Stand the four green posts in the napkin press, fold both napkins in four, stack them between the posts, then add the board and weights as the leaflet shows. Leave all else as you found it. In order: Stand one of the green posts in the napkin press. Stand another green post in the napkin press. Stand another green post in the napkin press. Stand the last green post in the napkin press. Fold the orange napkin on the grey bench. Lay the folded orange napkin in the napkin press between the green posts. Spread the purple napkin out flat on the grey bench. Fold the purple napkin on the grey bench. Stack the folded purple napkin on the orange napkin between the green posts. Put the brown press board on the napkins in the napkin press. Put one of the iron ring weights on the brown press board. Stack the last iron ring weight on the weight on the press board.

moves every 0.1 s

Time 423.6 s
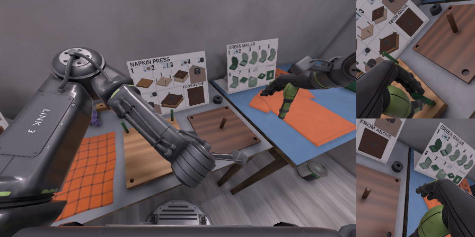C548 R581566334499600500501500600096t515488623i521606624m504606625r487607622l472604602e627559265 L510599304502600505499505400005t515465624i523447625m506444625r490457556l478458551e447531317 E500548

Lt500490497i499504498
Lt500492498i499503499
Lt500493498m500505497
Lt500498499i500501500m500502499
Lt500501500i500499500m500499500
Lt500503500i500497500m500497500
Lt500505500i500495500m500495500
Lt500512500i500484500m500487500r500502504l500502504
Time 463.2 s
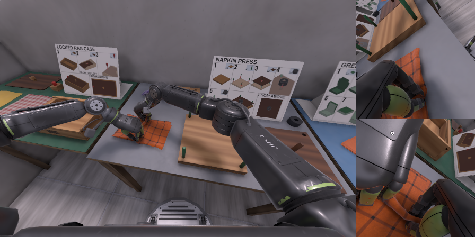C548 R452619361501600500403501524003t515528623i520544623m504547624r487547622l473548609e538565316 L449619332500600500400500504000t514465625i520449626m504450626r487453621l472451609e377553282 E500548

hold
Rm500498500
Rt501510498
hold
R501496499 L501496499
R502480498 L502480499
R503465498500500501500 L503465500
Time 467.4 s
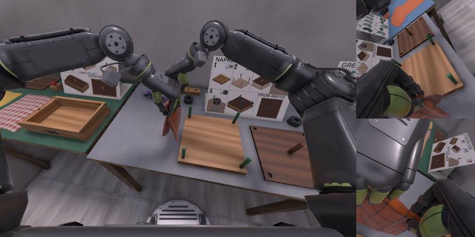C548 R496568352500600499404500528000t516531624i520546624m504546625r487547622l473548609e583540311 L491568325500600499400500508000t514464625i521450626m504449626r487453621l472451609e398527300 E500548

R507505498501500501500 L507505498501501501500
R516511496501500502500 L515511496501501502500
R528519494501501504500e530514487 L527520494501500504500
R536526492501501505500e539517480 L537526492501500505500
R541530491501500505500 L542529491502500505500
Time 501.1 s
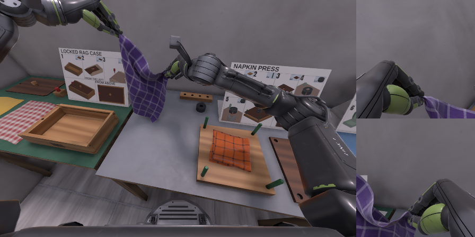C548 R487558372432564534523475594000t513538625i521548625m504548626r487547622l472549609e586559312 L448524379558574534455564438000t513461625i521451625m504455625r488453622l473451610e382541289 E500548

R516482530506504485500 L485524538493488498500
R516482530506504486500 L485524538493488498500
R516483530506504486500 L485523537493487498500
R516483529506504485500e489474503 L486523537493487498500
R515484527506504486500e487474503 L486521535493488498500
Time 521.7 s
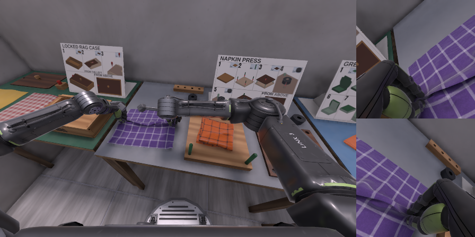C548 R489612352500600500512500599000t515536626i522549625m504547625r488547622l472549609e563562316 L429613359500600499489499401000t515468623i521454624m504454624r487453622l473451609e375561277 E500548

R501466506 L504464507
R502467510e498479502 L505466511m500502500
R503468514500501500500e497477502 L505467516500501499500
R505469519 L506468522
R506471523500501500500 L508471526500502500500t500492498
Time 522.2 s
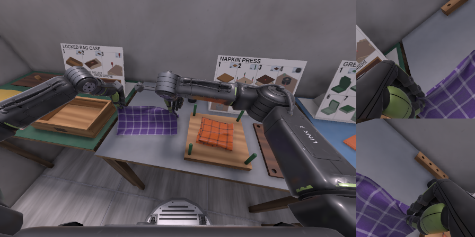C548 R490596358501600500512500599000t515536626i522549625m504547625r488547622l472549609e563553317 L430596366500600499488499401000t516468623i521454624m504455625r487453622l473451609e379556285 E500548

R507471528500502500500 L509470531
R508473531500502500500 L509473535501502500500e523486529
R508473532500502500500 L509473537501502500500
R509473532501502501500 L509473536500502500500
R508475529501502501500 L509475533500502500500
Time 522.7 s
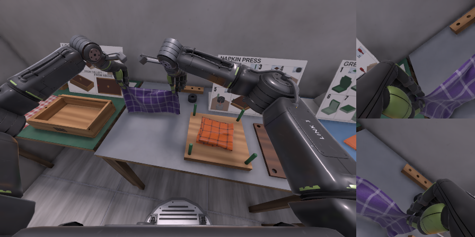C548 R493579377501600500516500599000t515536626i522549625m504547625r488547622l472549609e558544317 L435579386501600499484499401000t516467623i521454624m504455625r487453622l473451609e392549299 E500548

R508479526501502500500 L508479529501502501500
R505485518 L506485520
R503491510501501500500 L504490511
R502496503 L502496504
hold
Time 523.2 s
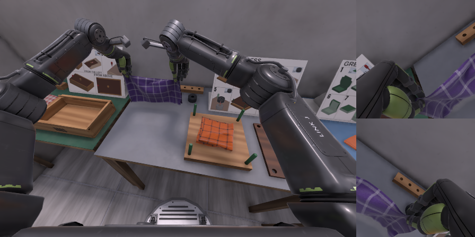C548 R495572386501600500518500598000t515536626i522549625m504547625r488547622l472549609e553540317 L438572396500600499482499402000t516467623i521454624m504455625r487453622l473451609e401545306 E500548

hold
hold
hold
R501500499 L501500499
R501500499
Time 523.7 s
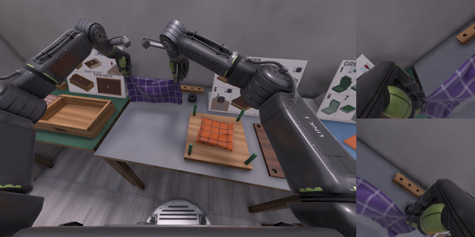C548 R496572386501600500518499598000t515536626i522549625m504547625r488547622l472549609e554540317 L438572396500600500482500402000t516467623i521454624m504455625r487453622l473451609e401545306 E500548

L501500499
hold
hold
hold
hold
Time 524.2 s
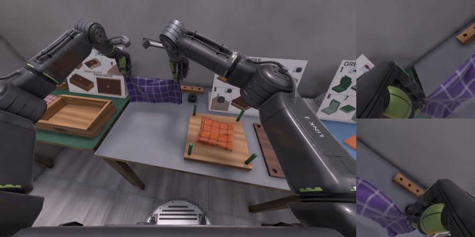C548 R496572386501600500518499598000t515536626i522549625m504547625r488547622l472549609e553540317 L438572396500600500482500402000t516467623i521454624m504455625r487453622l473451609e401545306 E500548

R500506492501500500500e504499500 L500505492501501500500
R499513484502500500500 L498512484503501499500
R496521473504500499500 L495521473505500499500
R494528464506500499500 L494528464507500499500
R494532459507500499500 L494532459507500499500
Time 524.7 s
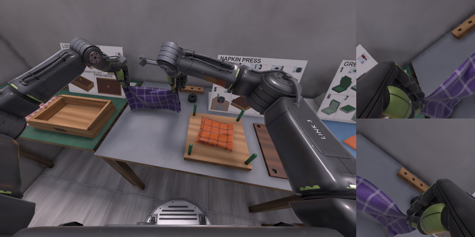C548 R493580376502600507518493598000t515536626i522549625m504547625r488547622l472549609e560544317 L436580387501600507482507402000t516467623i521454624m504455625r487453622l473451609e389552297 E500548

R494533459507500499500 L494533458507500498500e467514462
R494534460507500499500e505514500 L495533459507500498500
R494534460506500499500 L495534459507500499500
R494533460506500498500 L494534459506500499500
R494532460506500498500 L494532461506500499500
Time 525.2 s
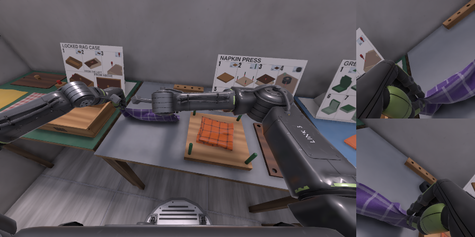C548 R490597355503598520518480596000t515536626i522549625m504547625r488547622l472549609e562553318 L432597366504598520482520404000t516467623i521454624m504455625r487453622l473451609e374558276 E500548

R494530464505500499500 L495529465505500499500
R495526469504500499500 L496525469504501499500
R496523472504500499500e486512499 L497523472504501499500
R496522473504500499500e486510499 L497522473504500499500
R496522474504500499500 L496521473504500500500
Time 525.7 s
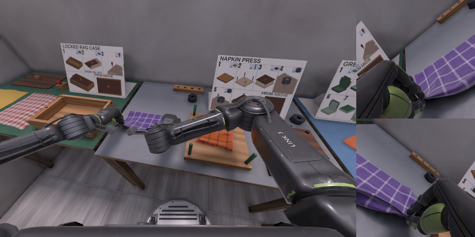C548 R487610339505596528517471594000t515536626i522549625m504547625r488547622l472549609e556563317 L429611349506596529483529406000t516467623i521454624m504455625r487453622l473451609e368560260 E500548

R496520475504500499500i498492497 L496520475504500500500i499505498r500499500
R497513482t501509497i499500500m500503500r499507501l498506502 L498513482t500497499i500497501m500494501r500493501l498494501
R499505490t500494498i500515502m500513500r499517501l498515502 L500505490t500506501i500483503m500484502r499484501l498485501
R500501494t500484499i500522501m500524500r500525500l500525500 L500501494t500513501i500475502m500474501r500476500l499478501
R500501494t500481500i500522500m500520500r500521500 L500502494t500514501m500480500r500483500l500482500
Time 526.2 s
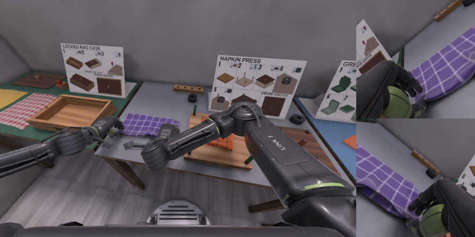C548 R485616330506595532517468593021t515528624i521564628m504564625r487566622l471568610e551568316 L428616341506595532483533407024t515475624i521436626m504436626r487435622l471433611e366558253 E500548

R500501493i500516498m500515500r501512499 L499502494i500485499m500486499r501491499l501491499
R500501493t500495500i500507498r501505499l501505499 L499501493m500493499r501494499l502493498
R500501494e495494501 L500500493m500496500l501495499
R500499494t500498500i500501500m500503500r500502500l501503500e493488502 L500499493t500503500i500497500m500496500r500494500l501494499
R499488492t500492500i500508500m500508500r500508500l501506500e490474504 L500489492t500508500i500492500m500492500r500491500l500491500
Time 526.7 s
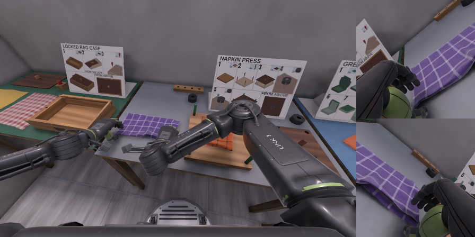C548 R485616328505595532517468593040t515519625i521574625m504574625r488575621l472577609e549566317 L427616338506595532483533407041t515481624i521425625m504425625r488426621l472423609e366557251 E500548

R499476491t500496500i500505500m500505500r500505500l500505500e488462504 L500476491500501500500t500505500i500495500m500495500r500494500l500494500
R500468493499496500500t500492500i500508500m500508500r500508500l500508500e498458504 L498468494499504501500t500508500i500492500m500492500r500492500l500492500
R502466497497492500500e510456502 L498467498497508502500l500497500e499491491
R505472504494486499500e525461501 L500472504495514503500m500496500l500497500e500494496
R507478509492481499500e537471498 L500478509493518504500
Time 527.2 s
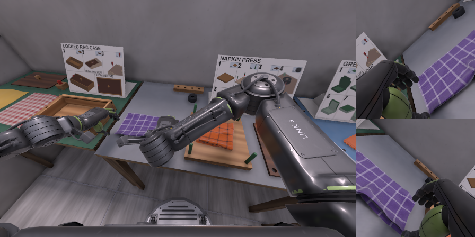C548 R485600326503596528506472596059t515510625i521584626m504584625r488584622l473586609e552545319 L426601337507596527471528409060t515490624i521416626m504416625r487416622l472414609e365551246 E500548

R508481513491478499500e547479496 L499481514492521504500
R508482513490477499500e548488493 L500482515491523504500
R507481513491478500500e544493491 L501482513492523504500
R506484511492480500500e536495491 L501484510493521504500
R505488508494485500500 L501487507495516503500
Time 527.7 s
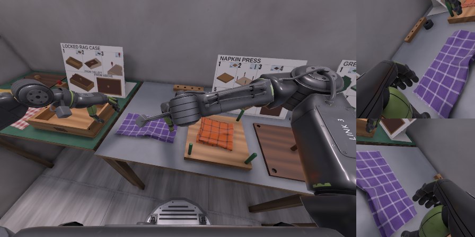C548 R488591332497599511467488594059t515510625i521584626m504584625r488584622l473586609e575539314 L425591344507599510436512424060t515491624i521416626m504416625r487415622l472413609e366554257 E500548

R504493504497490500500 L501492504497510502500
R502497501499495500500 L500497501498505501500
hold
R501500499 L501501499
hold
hold
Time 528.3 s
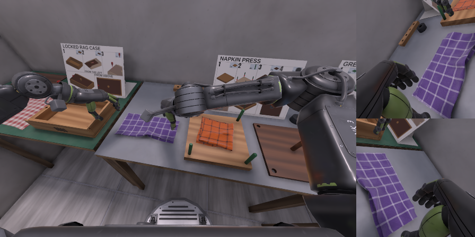C548 R489589333496600508458491590059t515510625i521584626m504584625r488584622l473586609e579539313 L425589345506600506429509430060t515491624i521416626m504416625r487415622l472413609e368555262 E500548

hold
R498501510499495500500t500503500m500499500r500498500l500498500 L509500497500505501500t500497500r500502500l500502500
R494501524499489499500t501508500i500498500m500498500 L520500495500511501500t500492500i499503500m500502500
R489502541499481498500t500503500i499500500m500499500 L535501494500519502500t500496500i500501500m500501500
R484505552498475498500t500499500i500498500m500499500 L545504492499526503500t500494500i500503500m500502500e512505532
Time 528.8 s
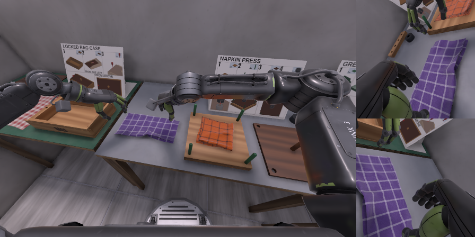C548 R485589346498600505440494580054t515514625i521583626m504583625r488583622l473584609e579541314 L436589343505600505416507447054t515486624i521417626m504417625r487417622l472415609e369557267 E500548

R475513550498472499500 L547512491499530504500t500503500i500501500
R466522540498470499500 L542522491499531504500
R458532527499470498500 L534534492498531503500
R454538518499472498500 L526542494499529503500
R460540511499477499500 L519542495499522502500
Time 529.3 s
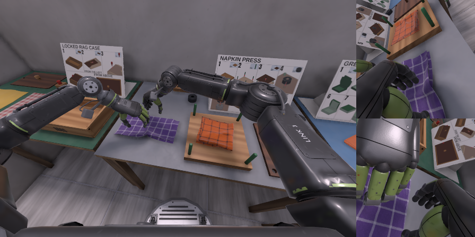C548 R465604363500600499408500540056t515512625i521582626m504583625r488583622l473584609e558553318 L454605339500600500400500499055t515488624i521418626m504418625r487417622l472415609e380564284 E500548

R471538506500483500500 L512538497500515502500
R485536502500491500500e471519496 L507533498500508501500
R495531500 L504527498
R500519499501499500500 L501516499
hold
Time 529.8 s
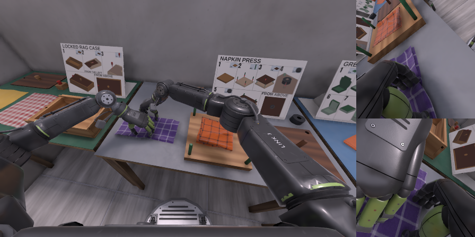C548 R459619365501600499404501529056t515512625i521582626m504583625r488583622l473584609e545563316 L456619338499600500400499509055t515488624i521418626m504418625r487417622l472415609e384570287 E500548

hold
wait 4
R501499499
L501501499
hold
hold
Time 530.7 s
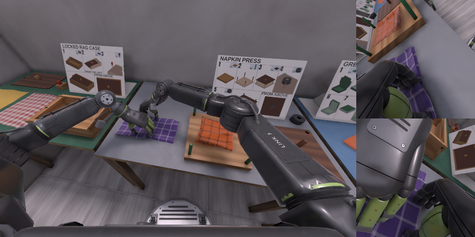C548 R459618365501600500404501529056t515512625i521582626m504583625r488583622l473584609e545563316 L456619338499600500400499509055t515488624i521418626m504418625r487417622l472415609e384571287 E500548

hold
R501502499 L501501499
R501503499 L501503499
R501504498 L501504499
R501505498 L501504499
R501505499 L501504500
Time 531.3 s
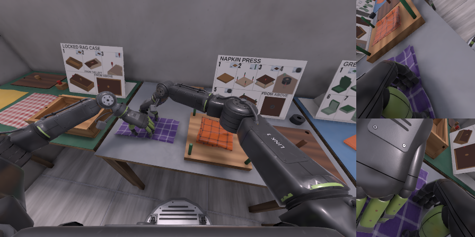C548 R459620364501600500404501529056t515512625i521582626m504583625r488583622l473584609e545564316 L456620338500600500400500509055t515488624i521418626m504418625r487417622l472415609e384571287 E500548

R501505499 L500505500
R501506499 L500505500i500499500
Ri500501500 L500505500
hold
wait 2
L500505499500500500500
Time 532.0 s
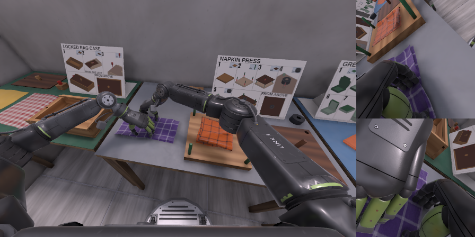C548 R459620365500600500404500529056t515511625i521581626m504582625r488583622l473584609e544565317 L456620339500600500400500509055t515488624i521418625m504418625r487417622l472415609e384571288 E500548

Ri499502499
Li500498500
R502505499 Lt500501501
Rt500501499i500500501
Ri501499501 Lm501499500
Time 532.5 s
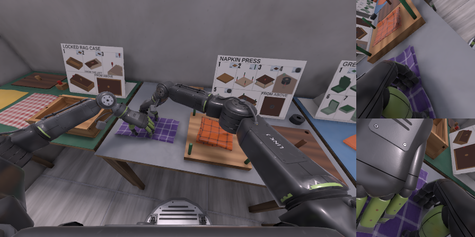C548 R459620365500600500404500529057t515511624i520583625m504582625r488583622l473584609e544565317 L456620339501600500400501509055t515488625i521418625m504418625r487417622l472415609e384572287 E500548

hold
Rt500501500m500501501
Rt500500501 Lm499500500
Rt500506501i500495500m500495501r500495500l500495500 Lt500497499i500505500m499505500r500505500l500505500
L500504499
R502506499t500505500m500495500r500495500l500495500 Lt500496500i500505500m500505500r500505500l500505500
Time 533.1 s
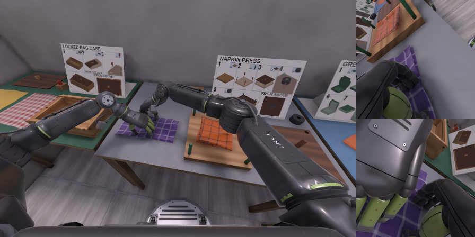C548 R459620365500600500404500529050t515514625i521580626m504579625r488579622l473581609e544565317 L456620339501600500400501509052t515487624i521419625m504421625r487421622l472419609e384571287 E500548

Rt500504500i500495500m500495500r500495500l500495500 Lt500495500i500505500m500505500r500505500l500505500
Rt500504500i500494500m500495500r500495500l500495500 L500505500i500505500m500505500r500505500l500505500
R502505498t500504500m500495500r500495500l500495500 Li500505500m500505500r500505500l500505500
Rt500505500i500494500m500495500r500495500l500495500 L500505499t500496500i500505500m500505500r500505500l500505500
Rt500505500i500494500m500495500r500495500l500495500 Lt500495500i500505500m500505500r500505500l500505500
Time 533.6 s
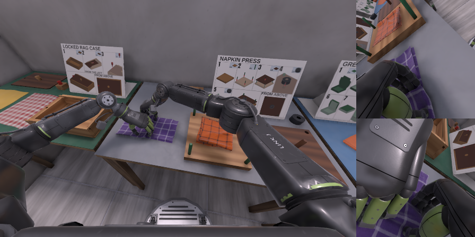C548 R459620365500600500404500529041t515517625i521574626m504573625r488572622l472573609e544565317 L456620339501600500400501509042t515483624i521424625m504427625r488428622l472426609e384572288 E500548

R501506499t500506500i500494500r500495500l500495500 Li500505500m500505500r500505500l500505500
Rt500506500i500494500m500496501r500495500l500495500 L500504499t500495500i500505500m500505500r500505500l500505500
R502505499t500506499i500493499m500496500r500495500l500495500 Lt500495500i500505500m500505500r500505500l500505500
Rt500507499i500493499m500495500r500495500l500495500 L500505499t500495500i500505500m500505500r500505500l500505500
Rt500506500i500494500m500495500r500495500l500495500 Lt500495500i500505500m500505500r500505500l500506500
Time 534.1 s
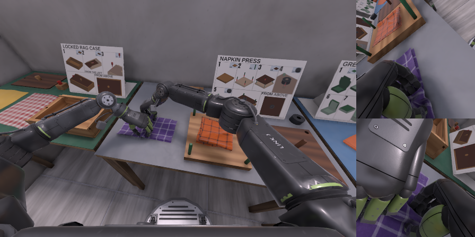C548 R459620365500600500404500529026t515524624i521565625m504566625r488564622l472566609e544565316 L456620339501600500400501509031t515479625i521430625m504435625r488435622l472434609e384572287 E500548

Ri500496500m500496500r500495500l500495500 Lt500494500i500505500m500505500r500505500l501506500
R502506499t500504500i500496500m500496500r500495500l500495500 Lt500494500i500505500m500505500r500505500l501506500
Rt500506500i500494500m500495500r500495500l500495500 Lt501494500i500505500m500505500r500505500l500506500
R501506499t500507499r500495500l500495500 Lt501494500i500505500m500505500r500505500l500505500
R501505499i500495500m500496501r500495500l500495500 L499505499t501493500i500505500m500505500r500505500l500505500
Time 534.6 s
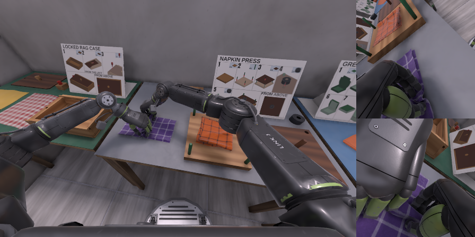C548 R459620365500600500404500529013t516530625i521558626m504558625r488556622l472558609e544565317 L456620339501600500400501509018t515472625i521436626m504442626r487443622l472443609e384572288 E500548

Rt499506500i500494500m500496501r500495500l500495500 Lt500493500i500506500m500506500r500506500l500506500
Ri500494500m500495500r500495500l501495500 Lt500492500i500506500m500506500r500506500l500506500
R503506499t500504500i500494499m500495500r500495500l501495500 Lt500492499i500506499m500506499r500506500
Rt500506500i500493498m500495500r500495500l500496500 L500504499t500491499i500506499m500506499r500505500
R502506499t500507499m500495500l500497500 Lt501491499i500506500m500505500
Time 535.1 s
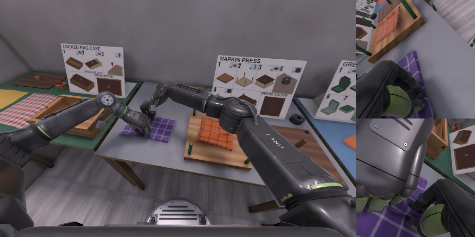C548 R459620365500600500404500529001t515535625i521551626m504552625r488549622l472550609e544565317 L456620339501600500400501509004t514466625i521444625m504450626r487451622l472450609e384571288 E500548

Rt500502500m500495500 L501505499t501495499
R502506499t500507498m500498499 Lt501497499i500506500m501502499
Rt500512496i499494498m500497498 L500505498i500507499r500501499
Rt501517495i499492497m500497498 Lt501492498i500504499m500503499
R502505499t501516495 Lt501488497i500504498m500504498
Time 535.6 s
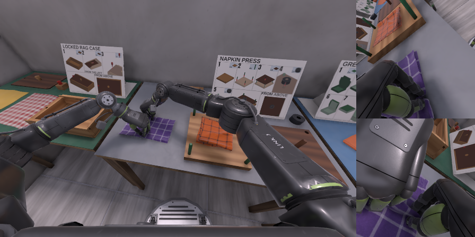C548 R459620365500600500404500529000t515535625i521551626m504550626r488547622l472549609e544565317 L456620339501600500400501509002t514467626i521449626m504451626r487453622l472451609e384571287 E500548

Lt502483495i499505498m500505498
Lt502481494i499506497m501505497
hold
Li500505498
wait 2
R503489499 L501488499
R504472498 L502472499
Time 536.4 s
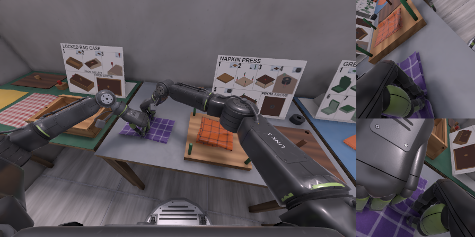C548 R460616364501600500404501529000t516536625i521551626m504551626r488547622l472549609e545564316 L456616338501600500400501509001t514466625i521450625m504451626r487453622l472451609e384571287 E500548

R503461498500500500500 L503461500
R504460497 L504460498500499501500
R504460496 L505460498
R505461496e504475502 L506462499
R510464496 L511464499
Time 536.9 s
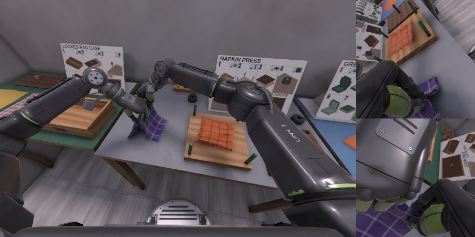C548 R461597363501600500404501529000t516536625i521551626m504551626r488547622l472549609e548552318 L458597339500600500400500508000t514466625i521450625m504451626r487453621l472451609e384564290 E500548

R517466496 L517466497e509483514
R526469493 L526469495
R534471491 L533472493
R540474490 L539474491
R543475490e539488494 L541476490
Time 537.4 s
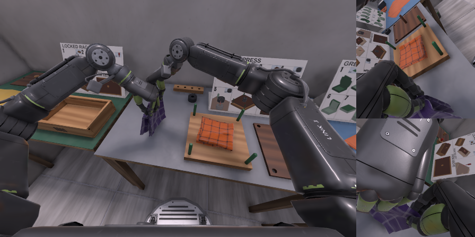C548 R475580360501600500404501529000t515536625i521551626m504551626r488547622l472549609e563544317 L472580336500600500400500508000t514466625i521450625m504451626r487453621l472451609e392556299 E500548

R545476489e539489492 L543477490
R544476489e537490490 L543477490
R542479490e533491489 L540479491
R537481491e528492489 L535480492500499499500
R527485493e520494491 L526485494
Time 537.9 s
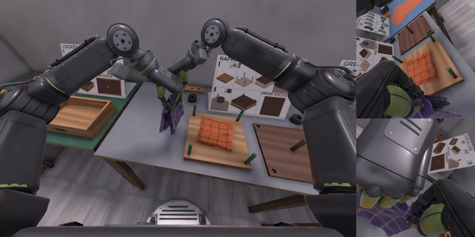C548 R499567355501600500404501529000t515536625i521551626m504551626r488547622l472549609e582540311 L494567331500600500400500507000t514466625i521450625m504451626r487453621l472451609e405549309 E500548

R516491495 L516492495
R507496498 L507497497
R501500498500499500500
R499501499
hold
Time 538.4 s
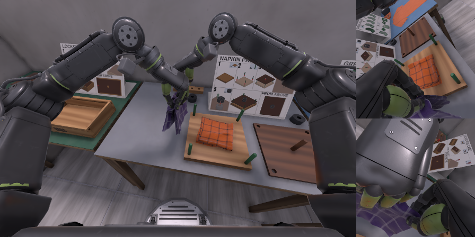C548 R502566354501600500404501528000t516536625i521551626m504551626r488547622l472549609e586539310 L497566330500600500400500507000t514466625i521450625m504451626r487453621l472451609e409547311 E500548

hold
hold
L499501499
R499501499
L499502499
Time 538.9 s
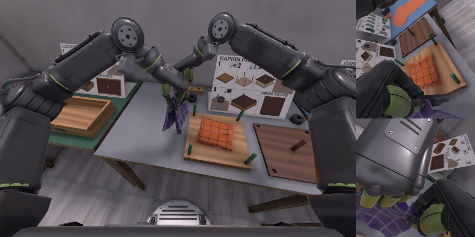C548 R502566354501600500404501528000t516536625i521551626m504551626r488547622l472549609e586539310 L497566330500600500400500507000t514466625i521450625m504451626r487453621l472451609e409547311 E500548

hold
hold
L500500499
hold
hold
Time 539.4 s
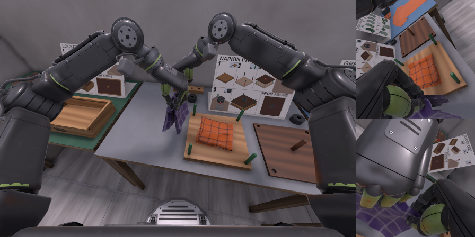C548 R502566354501600500404501528000t516536625i521551626m504551626r488547622l472549609e586539310 L497566331500600500400500507000t514466625i521450625m504451626r487453621l472451609e408547311 E500548

hold
hold
hold
hold
hold
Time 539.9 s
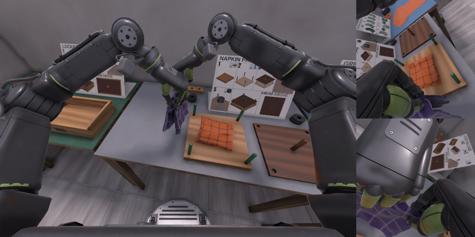C548 R502566354501600500404501528000t516536625i521551626m504551626r488547622l472549609e586539310 L497566331500600500400500507000t514466625i521450625m504451626r487453621l472451609e408547311 E500548

hold
R501502498 L501502499
R507505497500500501500 L507505498500500501500
R515511496500500502500 L515511496500500502500
R527519494501501504500 L527518494501500504500
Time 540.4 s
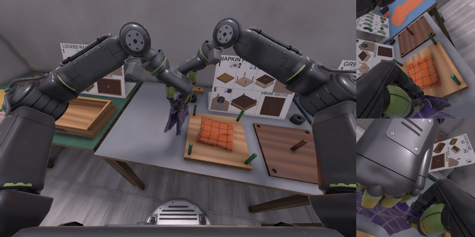C548 R506569353499600500404499528000t516536625i521551626m504551626r488547622l472549609e589541309 L501569330498600500400498507000t514466625i521450625m504451626r487453621l472451609e411547312 E500548

R537526492501501505500 L537525492501500505500
R542529491501500506500e541522474 L542528491501501505500
R542530490501500506500 L542529491501501505500
R540530491501500505500 L541529492501500504500
R539531491501500504500 L539530492501500504500
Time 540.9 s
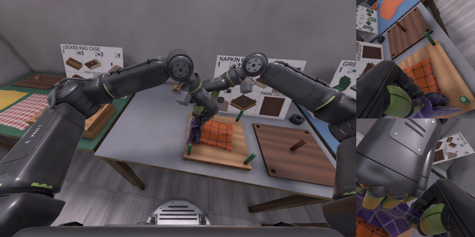C548 R527585349488599502405488529000t516536625i521551626m504551626r488547622l472549609e608554295 L523584326489599501401488508000t514466625i521450625m504451626r487453621l472451609e429550318 E500548

R539530492501500504500 L539530492501500504500e541503505
R539529492501500504500 L538530492502500504500e541502503
R536527492500499504500e519511472 L535527492502500504500e539503501
R532524493500499504500e516507474 L532523493501500504500e537499499
R528521494501500504500e513505477 L528521494501499504500e535496498
